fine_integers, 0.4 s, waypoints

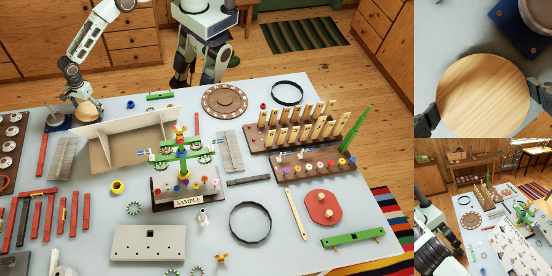R 701 1 -3, 1 0 -100, 49 -87 1, 128. Base. Camera 899 1093 1108, -38 -44 -81, -75 66 0
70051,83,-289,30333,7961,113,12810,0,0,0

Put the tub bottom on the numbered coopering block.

68048,-1556,7101,30346,7965,105,11998,1,0,0
